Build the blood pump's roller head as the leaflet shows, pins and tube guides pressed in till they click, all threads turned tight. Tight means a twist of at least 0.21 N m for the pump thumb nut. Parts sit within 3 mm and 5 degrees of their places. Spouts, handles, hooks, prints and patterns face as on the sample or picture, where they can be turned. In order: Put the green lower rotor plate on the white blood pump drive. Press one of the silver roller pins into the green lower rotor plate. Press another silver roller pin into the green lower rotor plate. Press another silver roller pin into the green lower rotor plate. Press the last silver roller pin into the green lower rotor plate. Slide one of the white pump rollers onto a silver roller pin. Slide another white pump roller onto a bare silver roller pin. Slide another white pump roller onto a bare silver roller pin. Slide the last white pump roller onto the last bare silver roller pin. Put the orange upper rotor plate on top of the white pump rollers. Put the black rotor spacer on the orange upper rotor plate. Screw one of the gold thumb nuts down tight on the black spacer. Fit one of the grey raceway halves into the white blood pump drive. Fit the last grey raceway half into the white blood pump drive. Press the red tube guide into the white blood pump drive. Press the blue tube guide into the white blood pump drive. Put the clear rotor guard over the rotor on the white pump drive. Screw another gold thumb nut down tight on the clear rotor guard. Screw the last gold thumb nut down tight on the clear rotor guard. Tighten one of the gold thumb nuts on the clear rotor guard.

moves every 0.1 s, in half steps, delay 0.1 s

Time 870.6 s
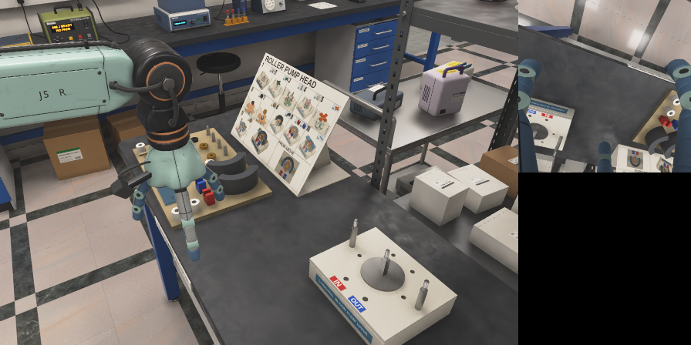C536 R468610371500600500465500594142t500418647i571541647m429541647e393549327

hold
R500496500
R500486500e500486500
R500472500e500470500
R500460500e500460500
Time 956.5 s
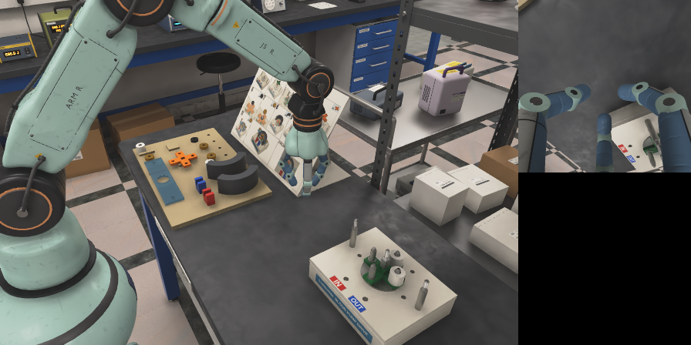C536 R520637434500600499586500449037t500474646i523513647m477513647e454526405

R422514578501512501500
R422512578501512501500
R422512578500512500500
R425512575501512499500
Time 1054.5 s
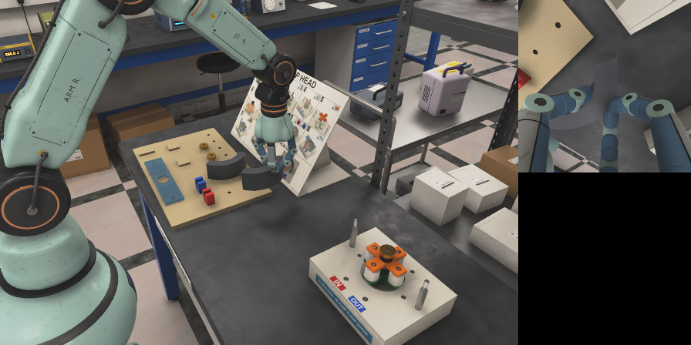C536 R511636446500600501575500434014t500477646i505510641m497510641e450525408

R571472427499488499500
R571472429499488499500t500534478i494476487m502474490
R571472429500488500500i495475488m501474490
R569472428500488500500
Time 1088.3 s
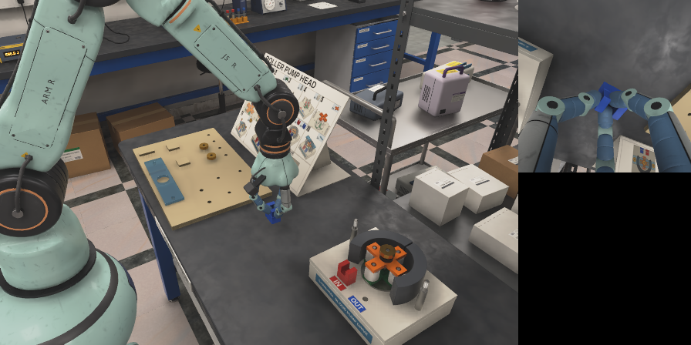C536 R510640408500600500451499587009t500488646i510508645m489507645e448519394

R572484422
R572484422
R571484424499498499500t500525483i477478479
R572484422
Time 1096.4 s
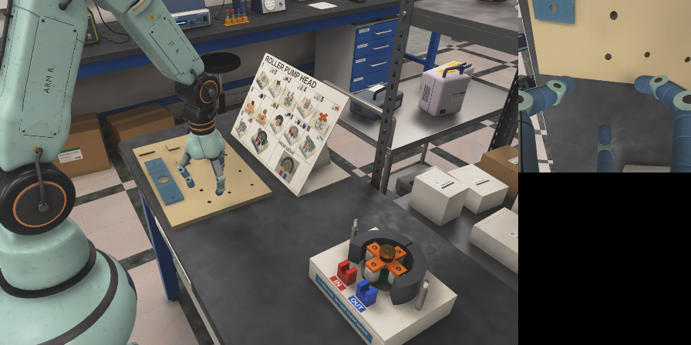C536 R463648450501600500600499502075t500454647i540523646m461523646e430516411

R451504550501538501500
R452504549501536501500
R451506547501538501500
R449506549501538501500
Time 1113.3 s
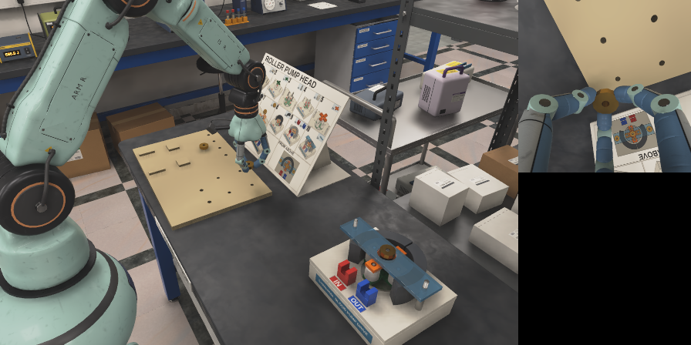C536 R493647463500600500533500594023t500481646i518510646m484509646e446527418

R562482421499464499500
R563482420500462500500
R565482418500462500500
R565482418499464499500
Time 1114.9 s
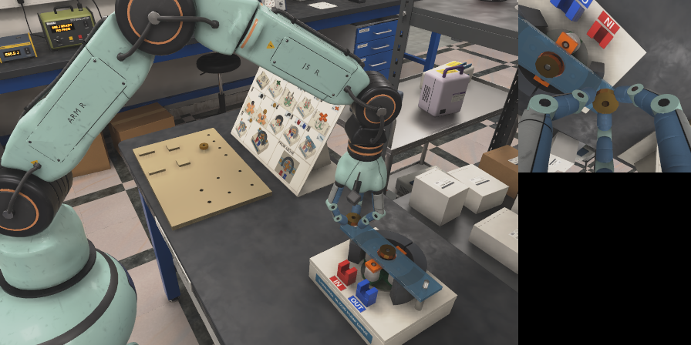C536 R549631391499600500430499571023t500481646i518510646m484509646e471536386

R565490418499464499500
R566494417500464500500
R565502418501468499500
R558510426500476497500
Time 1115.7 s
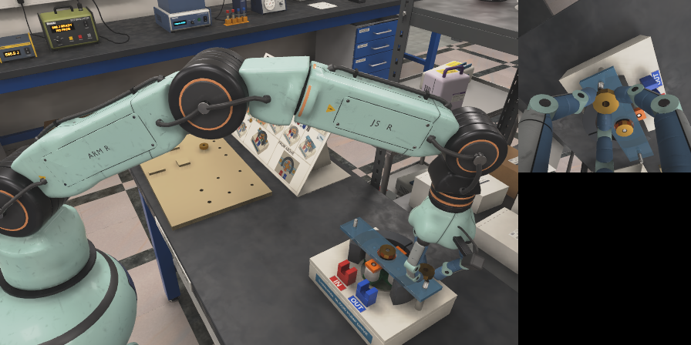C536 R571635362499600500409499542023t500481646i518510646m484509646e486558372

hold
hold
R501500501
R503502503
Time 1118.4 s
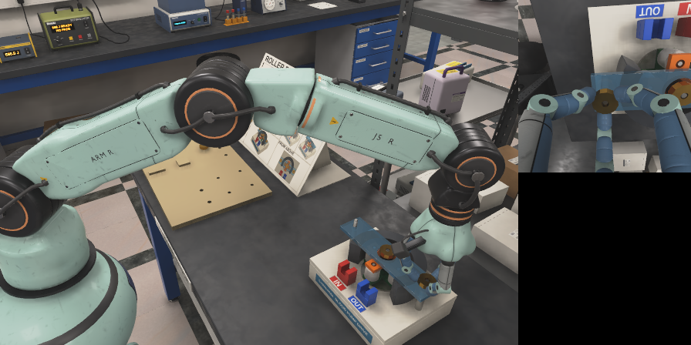C536 R572639362501600500525500597023t500481646i518510646m484509646e487559372

R497502503500612500500
R499502504501612499500
R500502503501610499500
R500502503501610501500
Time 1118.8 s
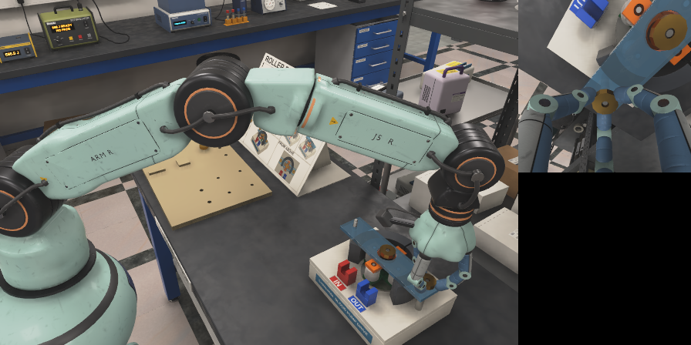C536 R572639362501600500589499545023t500481646i517510646m483509647e487558373

R500502503501608501500
R500502503501608499500
R500502503501610499500
R502502504500612500500
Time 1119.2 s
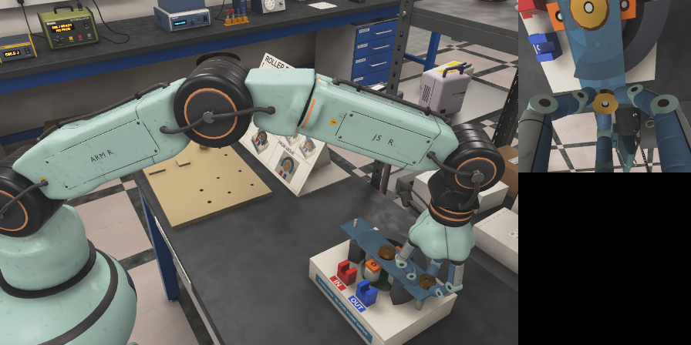C536 R571639362501600500594499466023t500481646i517510646m483509647e487558372

R503502503500610500500
R503500503501612499500
R501500501501610499500
R501502501500612500500
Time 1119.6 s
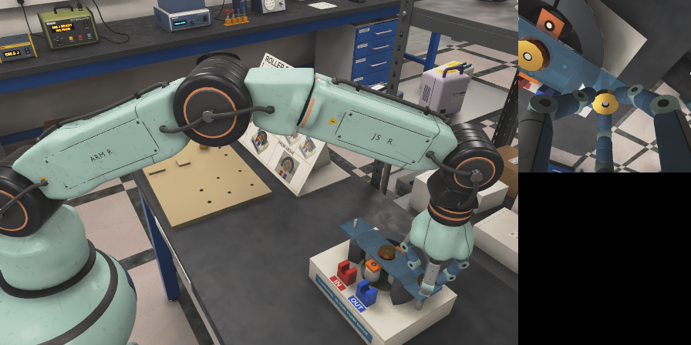C536 R571639363501600500538500407023t500481646i517510646m483509647e487558373

R503500500500610500500
R503500500500612500500
R503500500501610499500
R501500499501610499500
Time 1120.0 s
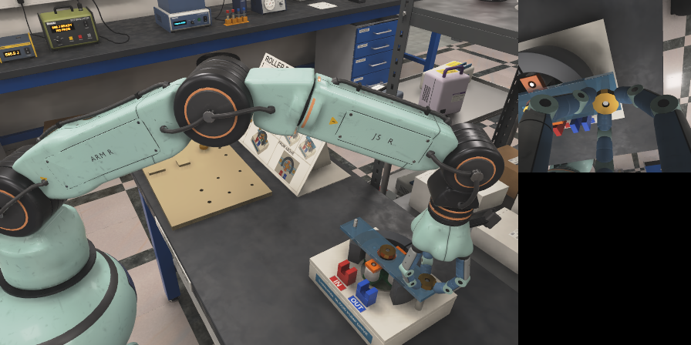C536 R571639363500600500457500410023t500481646i517511646m484509647e487559373

R501500499500610500500t501511494m515493492
R501500499500612500500t500506498i492495497m508497497
R500500500500610500500t500499500i500501500m499500500
R500500500500552500500t500498500i502501500m498501500
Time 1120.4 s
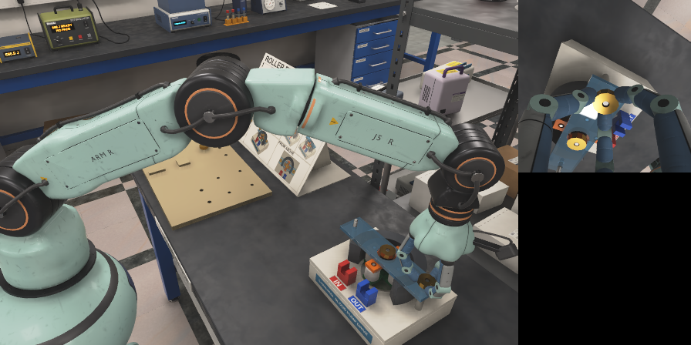C536 R572639363501600500404501471024t500481646i518510646m483510647e487558373

R500502500500462500500t500496500i503503500m496502500
R500502500500408500500t500496500i503502500
R500500500500392500500t500497500m498502500
R500500500499390499500i501500500m498502500
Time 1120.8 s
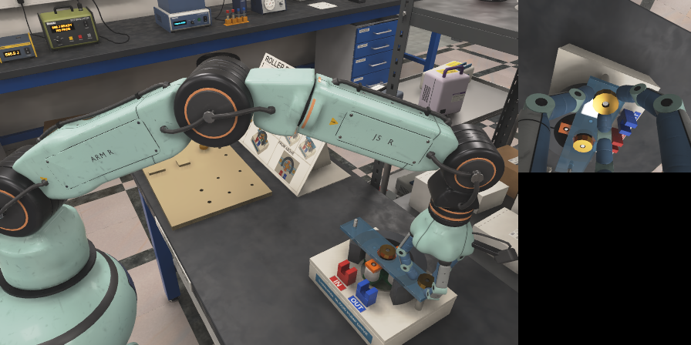C536 R572639363501600500417501444032t500476647i521513647m480511647e487559372

R500500500499390499500t500499500m498501500
R500500500499390501500
R500500500499390501500t500499500
R500500500500390500500
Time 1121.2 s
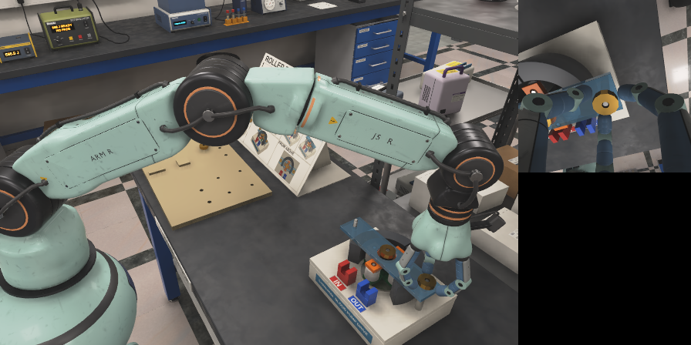C536 R572639363500600500487500401034t500475647i522513647m478513647e487559373

R500498500500390500500
R499500499500388500500
R500500500500390500500
R500500500500392500500
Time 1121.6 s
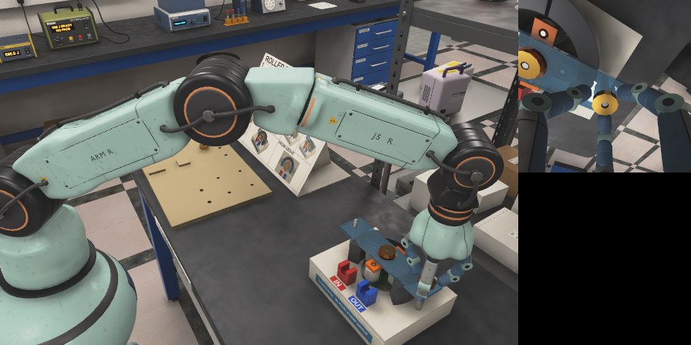C536 R571639363501600500565499424035t500475647i522513647m478513647e487558373

R500500500499390501500
R500500500499388501500
R500500500500390500500
R500500500500390500500
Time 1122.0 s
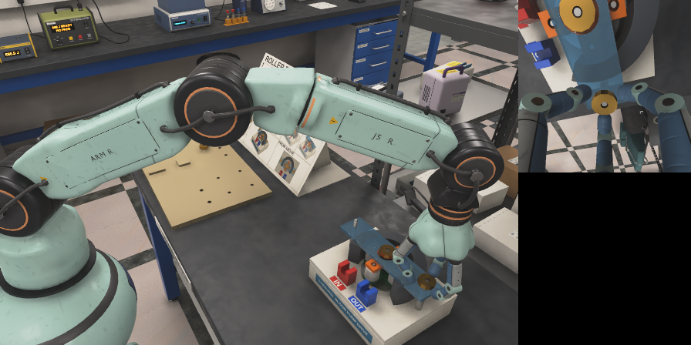C536 R572639363501600500600499497035t500475647i522513647m478513647e487558373

R500500500500388500500
R500500500500388500500
R500500500500392500500
R500500500499388501500
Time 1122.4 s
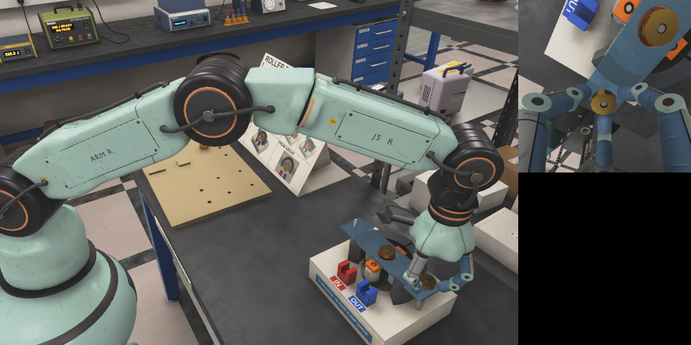C536 R572639363501600500569499572035t500475647i522513647m478513647e487558372

R500500500499390501500
R500500500500388500500
R500500500500388500500
R500500500499390499500
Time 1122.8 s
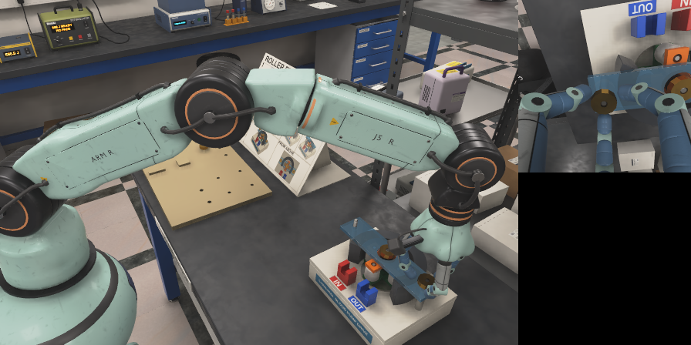C536 R572639363500600500492500600035t500475647i522513647m478513647e487559373

R500500500500392500500t500501500i499499500m502499500
R500500500500390500500t500505500i496497500m505497500
R500502500500388500500
R500500500500418500500t500505500i495498500m505497500
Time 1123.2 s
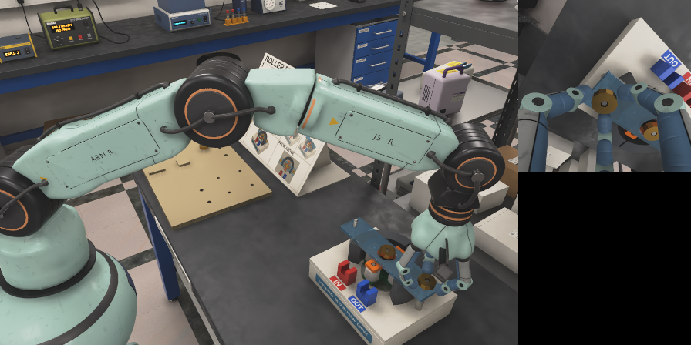C536 R572639363500600500421500561030t500477647i520511647m480511647e487559373

R500500500500466500500t500505500i495498500m505497500
R500500500500492500500t500503499i496497498m505498498
Rt500507496i490493494m512495494
Rt500512494i485489491m517491490
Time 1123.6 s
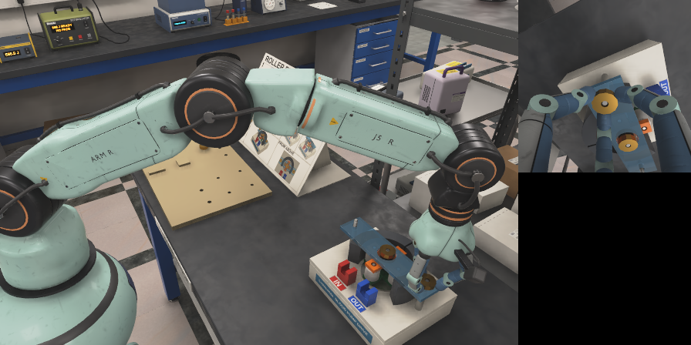C536 R571639363500600500408500538025t500480647i518511647m482510648e487559373

R500500500500530500500t500513494i485489491m518491490
R500498500500574500500m517492491
R500498500500602500500m516491491
R500498500500610500500m515491491
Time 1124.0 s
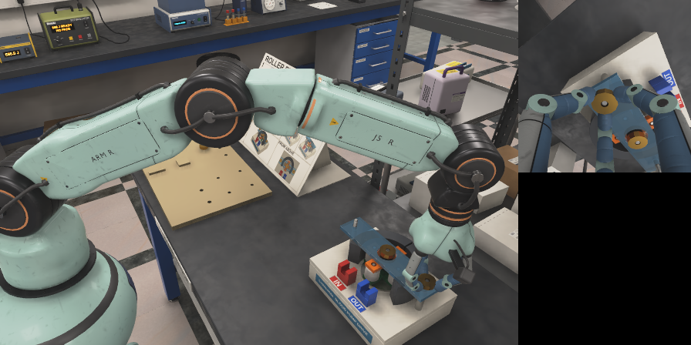C536 R572639363500600500427500568023t500480646i518509646m484510646e487559373

R499498499500612500500
R499498499500608500500
R499498499500610500500
R497498500500610500500
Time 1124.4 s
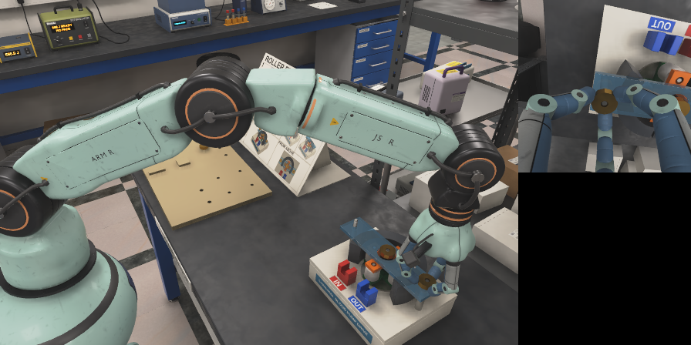C536 R572639363501600500502500600023t500480646i518509646m484510646e487559373

R497498500500610500500m514490491
R499498501500610500500
R499498501500612500500
R499498501501610499500
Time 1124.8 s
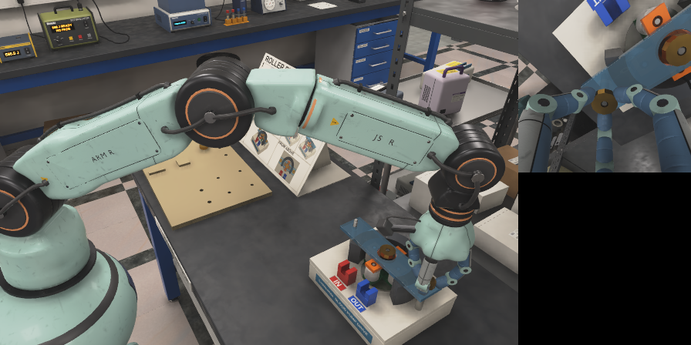C536 R572639363500600500575500566023t500480646i517509646m483509646e487559373

R499498501501612499500
R499498501500610500500
R499498501500612500500
R499498504501612499500
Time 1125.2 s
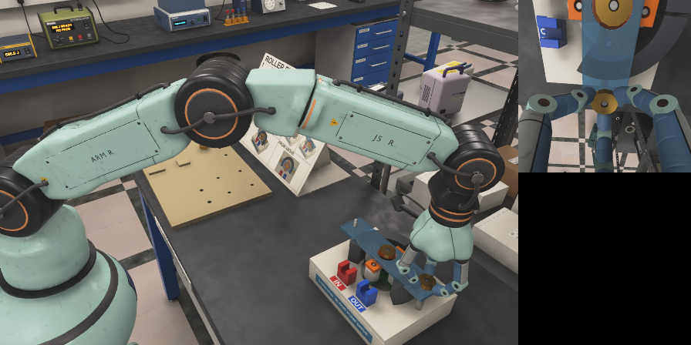C536 R572639362500600500599500487023t500480646i517510646m483509646e487559373

R500498503501610499500
R500498503501612499500
R500498503500610500500
R500498503500610500500
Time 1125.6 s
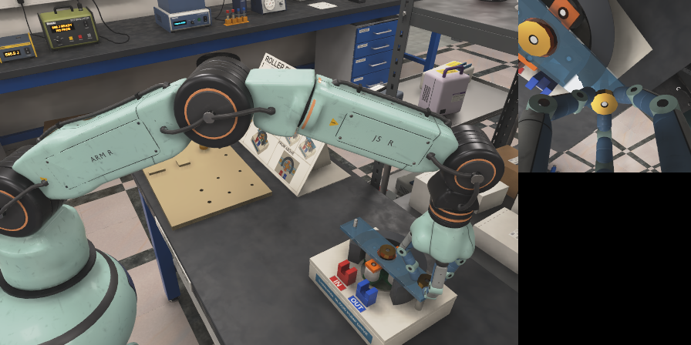C536 R571639362501600500557500418023t500480646i517510646m483509646e487559373

R500498503501612499500
R500498503501608499500
R503498503500608500500
R503498503500612500500
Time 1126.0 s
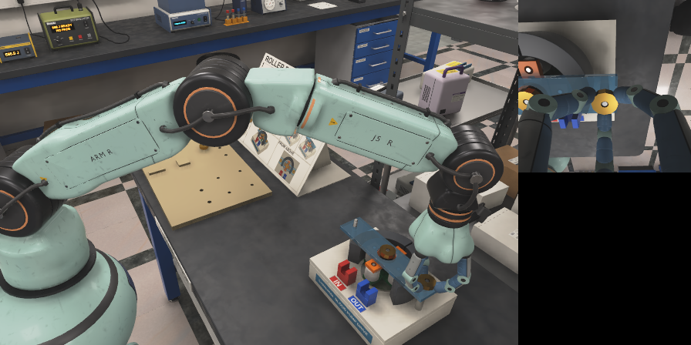C536 R571639362500600500478500403023t500480646i517510646m483510646e487559372

R501498501500612500500
R501498501500610500500i486490492m515490492
R501498501500612500500t500506498i493495497m507495497
R501498501500610500500t500499500i500501500m499500500
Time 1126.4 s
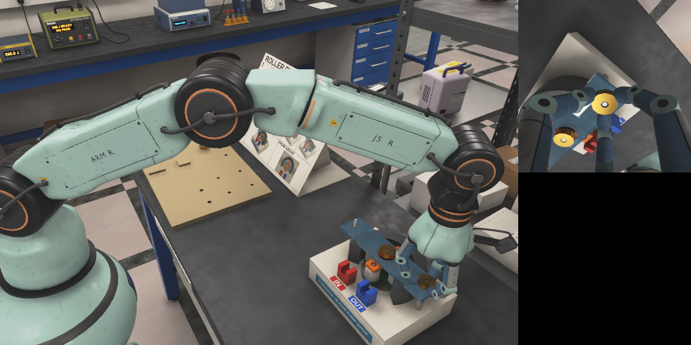C536 R571639363500600500412500452023t500481646i517510646m483510646e487559373

R501498501499552499500t500498500i502501500m498501500
R500498500499462499500t500496500i503502500m496502500
R500498500500406500500
R500500500500390500500
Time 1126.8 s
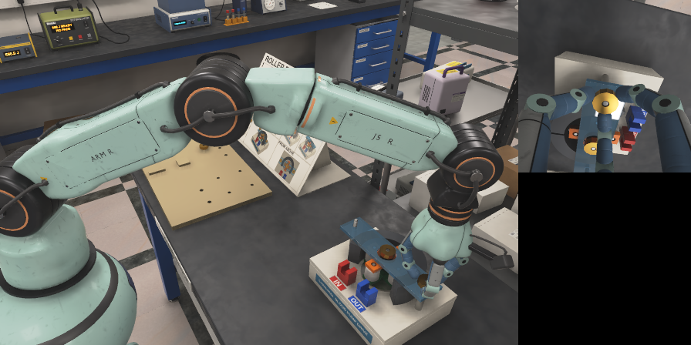C536 R571639363501600500407501462030t500477646i520512647m480511647e487558373

R500502500500388500500t500499500
R500500500500392500500t500499500i501500500
R500500500500390500500t500499500
R500500500499390501500t500499500
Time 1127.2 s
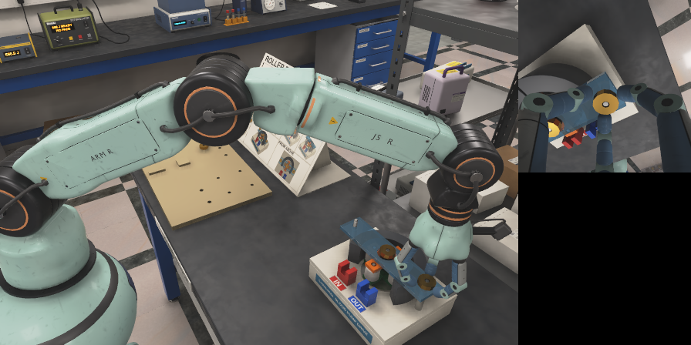C536 R572639363501600500467500406033t500476646i521513647m479512647e487558373

R500500500499392501500
R500500500500388500500m499501500
R500500500500388500500
R500500500500390500500
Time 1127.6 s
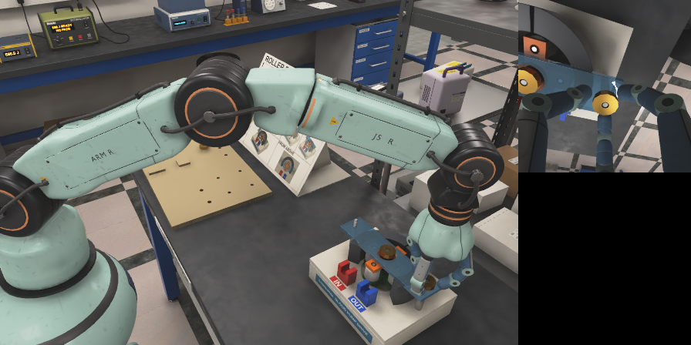C536 R572639363501600500548500412034t500475646i522513647m478513647e487558373

R500500500500390500500
R500500500500390500500
R500500500500390500500
R500500500499390501500
